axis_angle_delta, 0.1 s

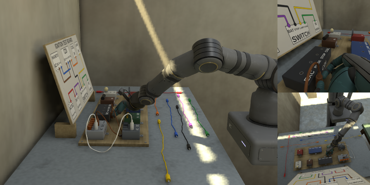R 623 -220 36, 72 -1 -70, 0 -100 1, 2, tips 15 28 90, 16 48 92, 6 38 53. Base. Camera 500 1036 470, 1 -97 -26, -100 -1 1

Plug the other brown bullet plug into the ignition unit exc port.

position: 0.1 0.0 -0.2; gripper: 0.0; thumb: 0.1 1.4 -0.8; index: 0.2 -1.3 -0.9; middle: 0.0 0.0 0.1
base: 0.0 0.0 0.0
